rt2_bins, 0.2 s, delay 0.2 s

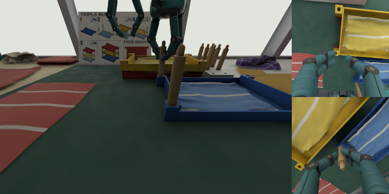R 498 -48 98, -3 1 -100, -70 -71 2, 6, tips 0 -12 144, 12 8 145, -12 15 146. L 582 64 159, 0 0 -100, 0 -100 0, 22, tips 0 20 145, 12 -19 146, -12 -19 146. Base. Head 0 32. Camera 187 0 145, 85 0 -53, 0 -100 0

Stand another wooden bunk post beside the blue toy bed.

0 128 128 128 128 128 128 214 128 124 128 128 134 128 128 133 128 128 128 128 128 128 128 211 128 128 128 128 128 128 128 128 128 128 128 128 128 128
